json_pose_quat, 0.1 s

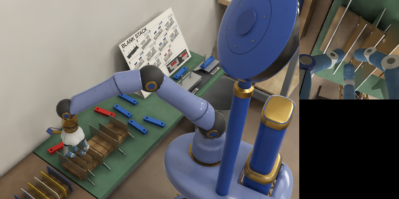R 520 288 104, 0 0 -100, -17 -99 0, 17, tips 0 -16 147, 14 8 146, -14 8 147. Base. Camera -226 1026 1379, 34 -63 -70, -88 -47 -1
{"arm": {"position": [0.520, 0.288, 0.104], "rotation": [0.001, 0.997, -0.084, -0.002], "gripper": 0.017, "thumb": [0.000, -0.016, 0.147], "index": [0.014, 0.008, 0.146], "middle": [-0.014, 0.008, 0.147]}, "base": [0.000, 0.000, 0.000]}

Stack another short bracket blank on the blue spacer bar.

{"arm": {"position": [0.520, 0.288, 0.092], "rotation": [0.002, 0.997, -0.079, -0.002], "gripper": 0.016, "thumb": [0.000, -0.015, 0.147], "index": [0.013, 0.008, 0.146], "middle": [-0.013, 0.008, 0.147]}}
